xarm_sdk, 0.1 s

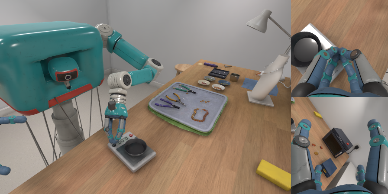R 410 -338 246, 85 52 -7, 52 -86 2, 126, tips 0 -73 123, 72 0 123, 0 72 123, -72 0 123. L 428 -63 52, 35 -57 -74, -33 -81 48, 0, tips 0 7 124, 7 0 125, 0 -7 124, -8 0 123. Camera 754 -365 480, -48 72 -50, 82 57 4
right.set_servo_cartesian([410.2, -338.3, 246.0, 164.8, -85.8, 46.4])
right.set_gripper_position(850)
right.move_thumb(0.0, -72.5, 123.2)
right.move_index(72.4, 0.0, 123.3)
right.move_middle(0.0, 72.4, 123.3)
right.move_ring(-72.4, 0.0, 123.3)
left.set_servo_cartesian([427.8, -63.2, 51.7, 147.3, -28.5, -5.1])
left.set_gripper_position(0)
left.move_thumb(0.0, 6.7, 124.1)
left.move_index(7.0, 0.0, 124.6)
left.move_middle(0.0, -6.7, 124.1)
left.move_ring(-7.6, 0.0, 123.5)

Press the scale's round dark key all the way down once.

right.set_servo_cartesian([410.2, -338.3, 245.9, 164.4, -85.8, 46.7])
left.set_servo_cartesian([426.7, -61.8, 69.4, 147.3, -28.5, -5.1])
left.set_gripper_position(75)
left.move_thumb(0.0, 17.7, 123.1)
left.move_index(16.0, 0.0, 123.6)
left.move_middle(0.0, -16.7, 123.1)
left.move_ring(-17.6, 0.0, 123.5)
